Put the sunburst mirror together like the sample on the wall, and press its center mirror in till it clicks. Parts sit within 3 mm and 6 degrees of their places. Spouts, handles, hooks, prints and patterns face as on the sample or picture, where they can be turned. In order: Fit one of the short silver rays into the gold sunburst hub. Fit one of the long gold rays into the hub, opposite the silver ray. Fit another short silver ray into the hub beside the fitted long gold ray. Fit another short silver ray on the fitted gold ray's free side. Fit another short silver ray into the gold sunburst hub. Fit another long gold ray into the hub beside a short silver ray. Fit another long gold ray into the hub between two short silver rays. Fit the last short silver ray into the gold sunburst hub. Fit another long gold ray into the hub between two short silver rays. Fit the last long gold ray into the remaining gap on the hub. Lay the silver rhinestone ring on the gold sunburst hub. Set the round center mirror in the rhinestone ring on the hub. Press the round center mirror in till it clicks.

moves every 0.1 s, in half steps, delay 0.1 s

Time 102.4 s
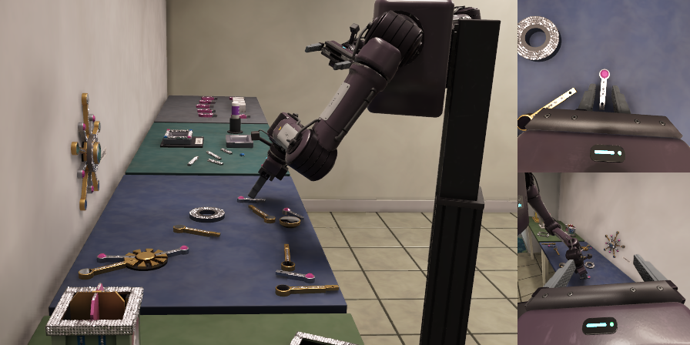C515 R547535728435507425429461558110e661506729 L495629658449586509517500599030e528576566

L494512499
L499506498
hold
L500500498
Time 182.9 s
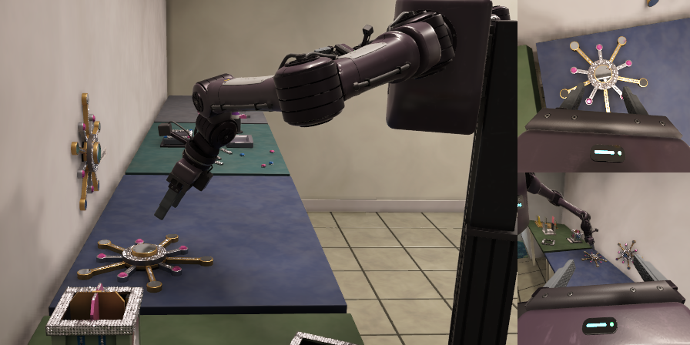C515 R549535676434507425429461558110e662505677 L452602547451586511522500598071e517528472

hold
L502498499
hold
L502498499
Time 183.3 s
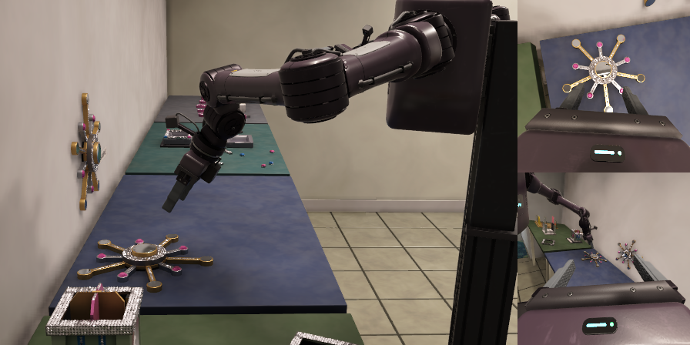C515 R549535676434507425429461558110e662505678 L455599547452587511521499598071e518527471

hold
hold
hold
hold
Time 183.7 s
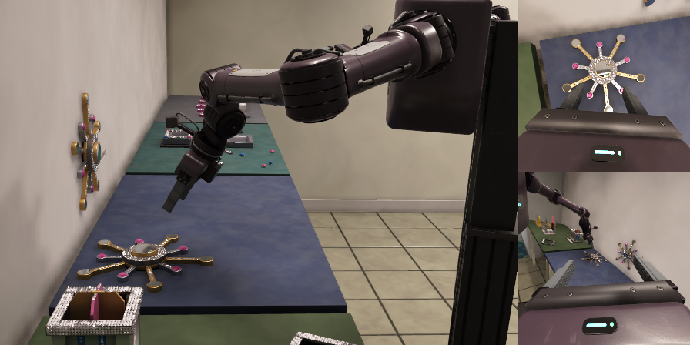C515 R549535676434507425429461558110e662505677 L455599547452587511522499598071e518527471

hold
hold
hold
hold
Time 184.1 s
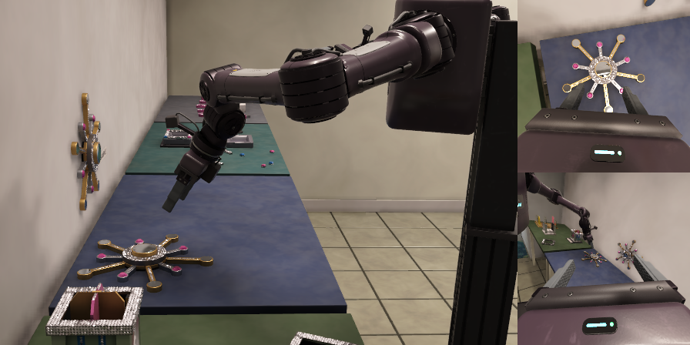C515 R549535676434507425429461558110e662505677 L455599547452587511521499598071e518527471

done
